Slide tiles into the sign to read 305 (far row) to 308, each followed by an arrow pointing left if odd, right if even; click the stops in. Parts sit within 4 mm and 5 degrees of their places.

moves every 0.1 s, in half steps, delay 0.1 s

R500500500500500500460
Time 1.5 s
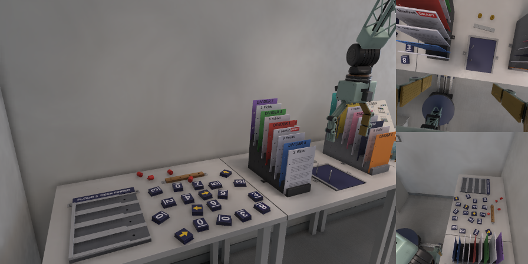C518 R658591512500600500592500539176e661415438

R500490500500500500460
R500474500500500500460
R500442500500500500460
R500412500500500500460
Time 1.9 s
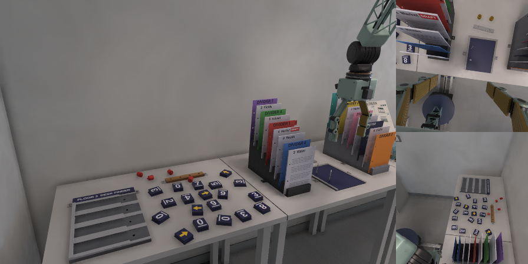C518 R658588512500600500592500539143e661414436

R500388500500500500460
R500380500500500500460
R500380500498500499460
R499380502497500501466
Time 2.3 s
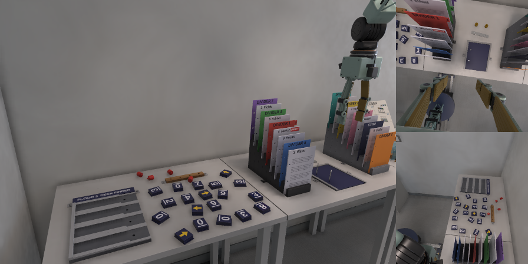C518 R658562512500600501592499539078e661401421

R484382500
R460382498497502501500
R427394495
R399412495498502499500
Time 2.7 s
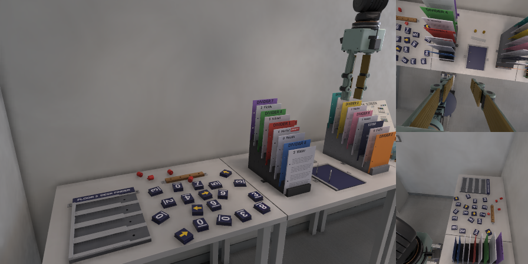C518 R651538511500600501592500538059e659394409

R384444493498504499500
R376474490
R377494493497504501500
R378502491
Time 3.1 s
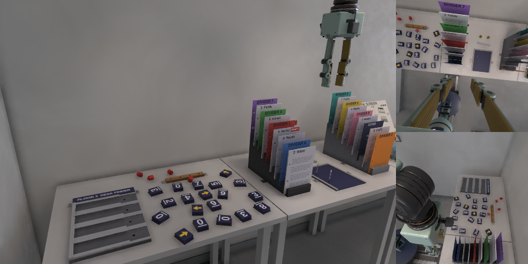C518 R627530509502600501593498536059e648393406

R376502490498504503500
R376502490
R378504491500504504500
R378504491
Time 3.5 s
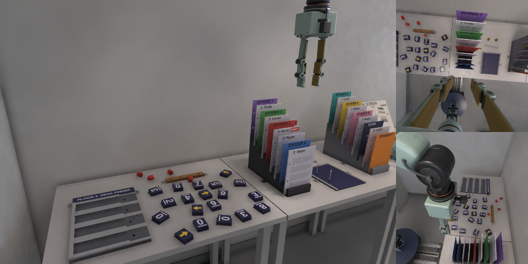C518 R605530508502600500594499534059e639395407

R380502491501504503500
R382502492
R400502493500502504500
R429502496500502504500
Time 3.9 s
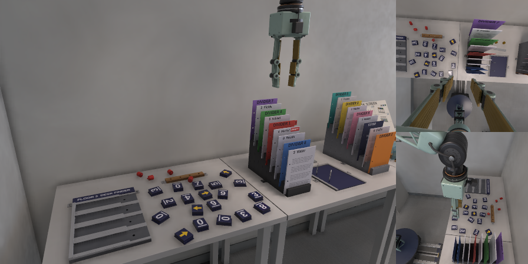C518 R581531506502600500595498531059e628398408

R464500498
R485502498
hold
R502500501
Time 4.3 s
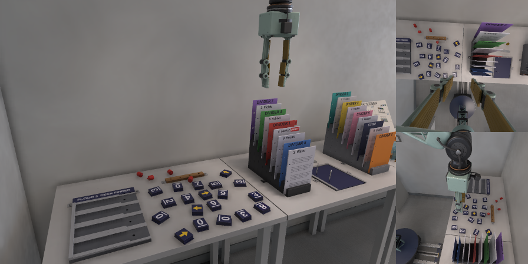C518 R574531505501600500595499531059e623400409

hold
B504500503
B514500510
B527500521
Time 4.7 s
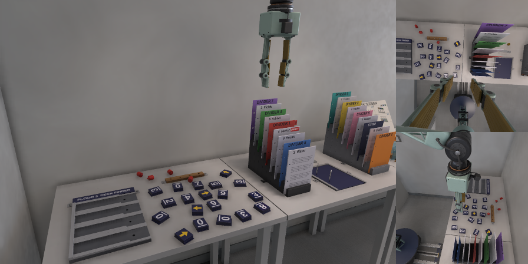C518 R573530506500600500595500531059e623400409

B541499532
B552498540
B559497544
B561496546
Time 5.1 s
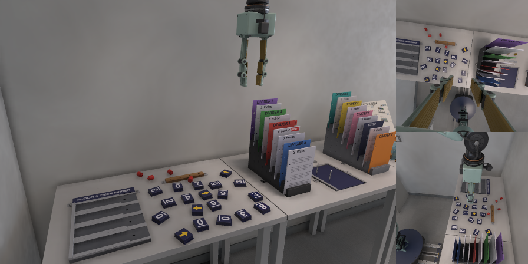C518 R550530512500600501592500540059e611400418

B560493546
B555491543
B546492537
B535493528
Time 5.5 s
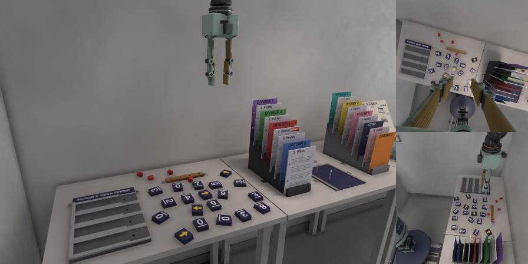C518 R516531520501600500585499552059e587400437

B522495518
hold
hold
hold
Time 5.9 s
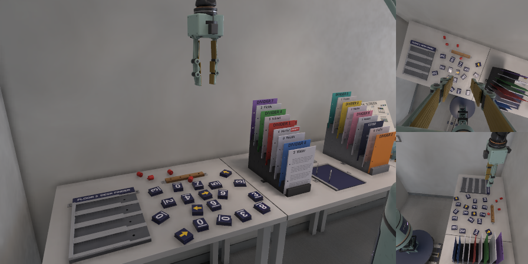C518 R509531520501600500584499555059e582400440

hold
hold
hold
hold
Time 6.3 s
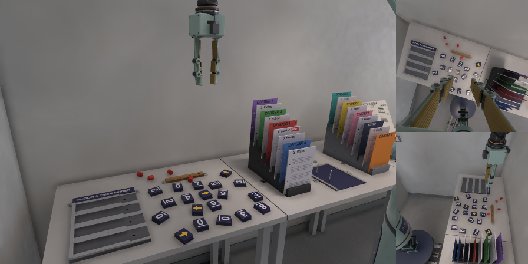C518 R509531520500600500584500555059e582400440

hold
R500502500
R500512500e500512500
R500524500e500524500
R500536500e500538500
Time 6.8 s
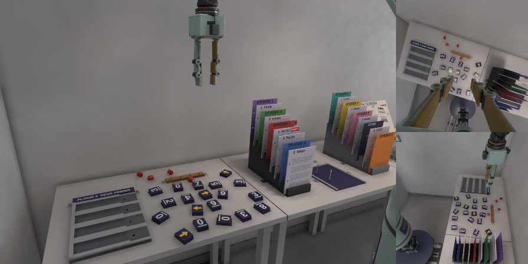C518 R509532520500600500584500555059e582400440

R500544500e500542500
R500554500e499546502
R500554500e499546502
R500550500e499546502
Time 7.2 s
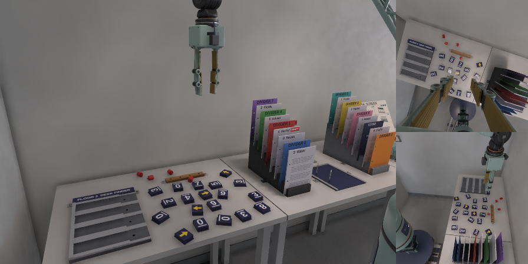C518 R509542520500600500584500555059e582409440

R500544500e500544500
R500540500e501542498
R500540500e501542498
R500542500e500544500
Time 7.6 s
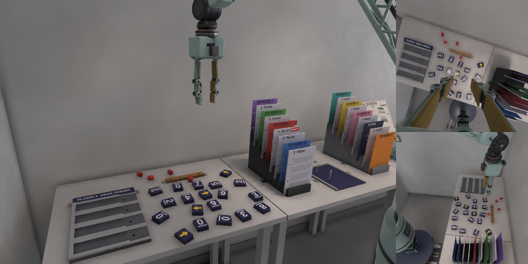C518 R509551520500600500584500555059e582418440

R500544500e500544500
R500544500e500544500
R500542500e500544500
R500544500e500544500
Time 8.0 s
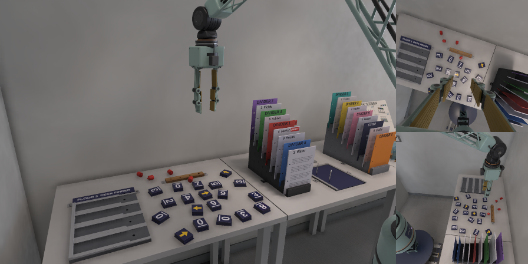C518 R509560520500600500584500555059e582427440

R500544500e500544500
R500544500e500544500
R500544500e500544500
R500544500e500544500
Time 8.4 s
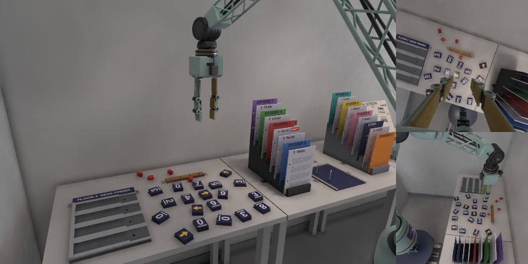C518 R509569520500600500584500555059e582436440

R500542500e500544500
R500538500e501542498
R500532500e502540497
R500522500e502530497
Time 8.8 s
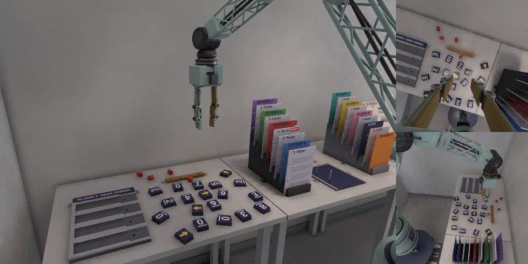C518 R509578520500600500584500555059e582447440

hold
hold
hold
hold
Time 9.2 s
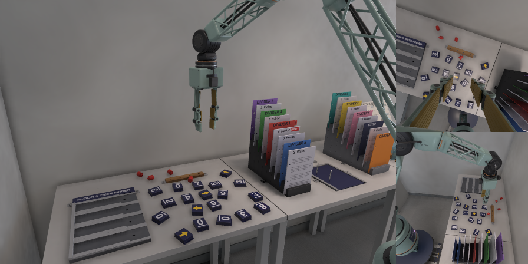C518 R509579520500600500584500555059e582449440

hold
R488514497
R471532495
R448560490
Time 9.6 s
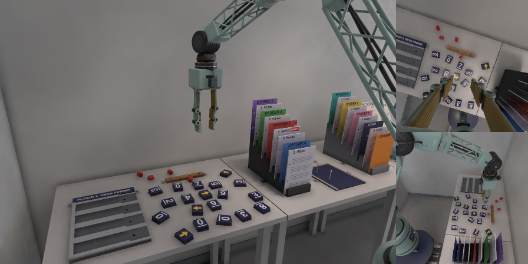C518 R508581520500600500584500555059e582449440

R429580487
R416592486
R414594485
R414592485
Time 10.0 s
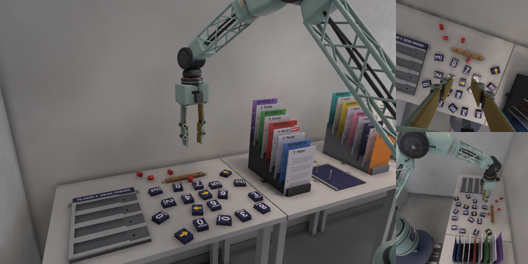C518 R491600517501600499584499555059e566460446

R414594485
R413594487
R414594485
R414594485
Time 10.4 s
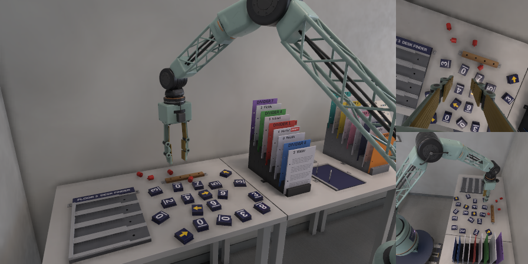C518 R476616514502600499584499555059e554471449

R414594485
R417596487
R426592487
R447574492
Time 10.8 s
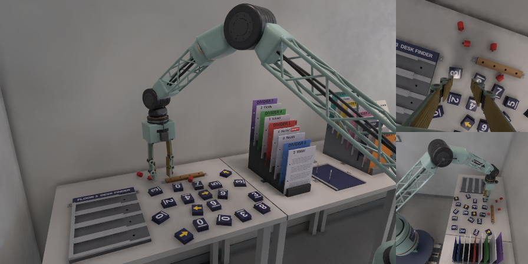C518 R457638511502600499584499555059e536491452

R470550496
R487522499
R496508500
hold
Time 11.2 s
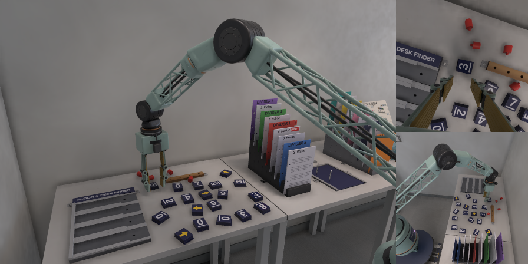C518 R453645510501600500584499555059e532496453

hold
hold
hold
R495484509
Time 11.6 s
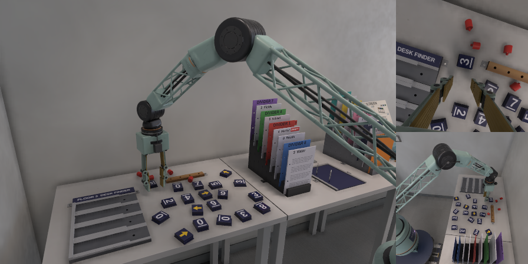C518 R453645510500600500584500555059e533495453

R488474521500504500500
R471480550500508500500
R459502571500510500500
R464520567500510500500
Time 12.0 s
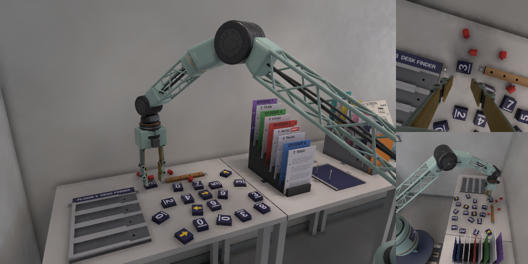C518 R448642519500600500586500551059e531501457

R478520543
R488514521501504503500
R496506507
hold
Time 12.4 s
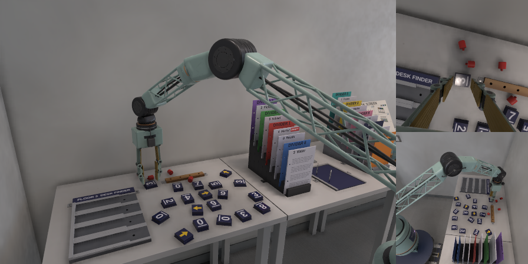C518 R445645525500600499588500548059e529508461

hold
R500504500
R499510502
R499516502500498500500
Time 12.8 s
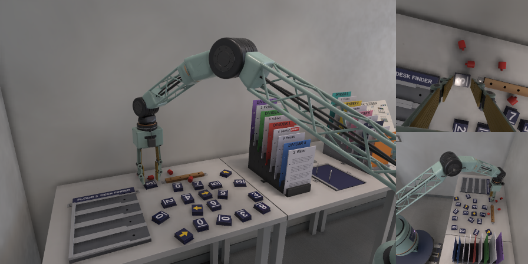C518 R445645525500600500588501548059e529508461

R500522500
R500518500
R500514500
hold
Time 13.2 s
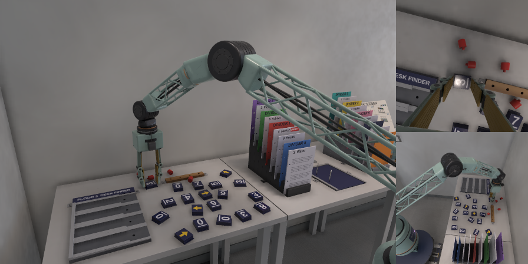C518 R445649525500600499587500549059e528510461

hold
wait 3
R500500500500500500460
R500500500500500500460
R500500500500500500460
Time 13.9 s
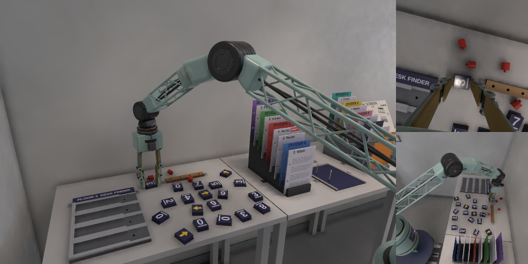C518 R445649525500600500587501549059e528510461

R500500500500500500460
R500500500500500500490
R500500500500500500490
R500492500500500500490
R500476500
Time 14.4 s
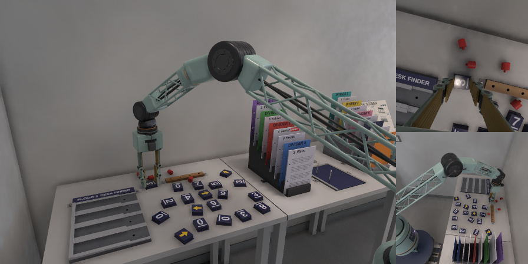C518 R445649525500600500587500549049e528510461

R498458496500506500500
R494448490500516500500
R486458476500534500500
R478476462501556498500
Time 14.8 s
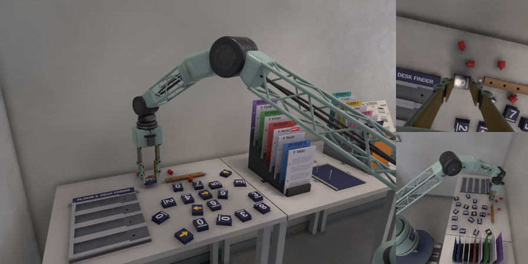C518 R444642524499600500590501544049e530506460

R473494452499572497500
R470502448498578499500
R468500447497578501500
R470500448499578502500
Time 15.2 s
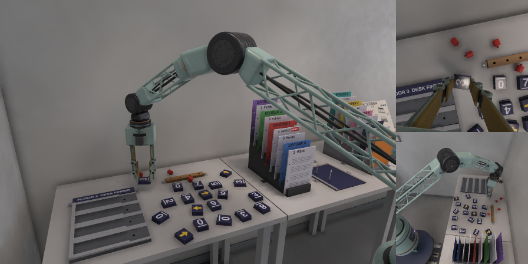C518 R439639515500600500600500499049e527504454

R470500448500578500500
R470500448500578500500
R470502448498578499500
R468504447497580501500
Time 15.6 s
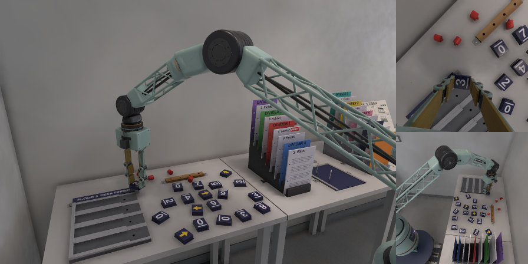C518 R432639503500600500580500440049e522503446

R473508452497572501500
R478512462499558502500
R486512473499540502500
R493508489
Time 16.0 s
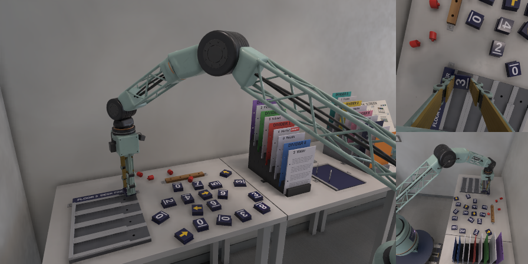C518 R427640494500600500547500412049e520504443

hold
R500500500
R500500500500500500500
hold
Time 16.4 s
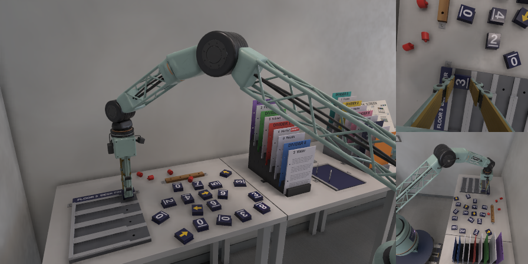C518 R427642493499600499540500408049e519504442

R500500500501502498500
hold
hold
hold
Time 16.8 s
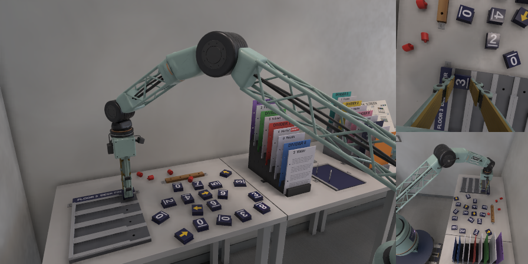C518 R427642493500600500539500408049e519504442

R500504500
R500510500
R500518500
R500522500
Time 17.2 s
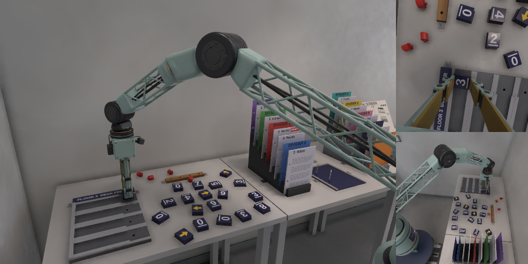C518 R427643493500600500539500408049e519505442

R500520500
R500514500
hold
hold
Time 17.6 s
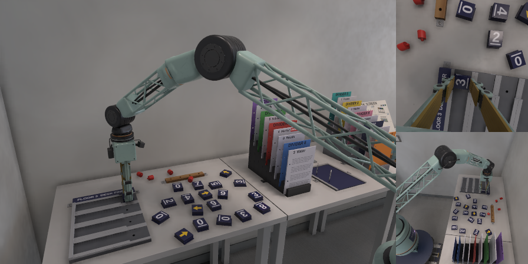C518 R427646493499600500539500408049e518506442

R489502496
R476502490
R457502482
R449502477
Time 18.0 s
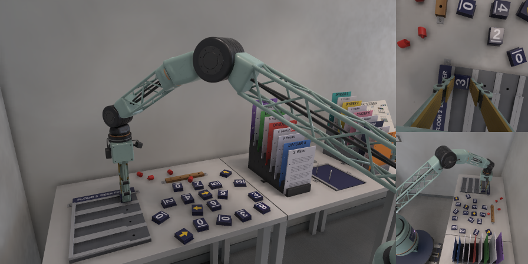C518 R422646491500600500539500408049e516510441

R452502479
R467502485
R483502493
hold
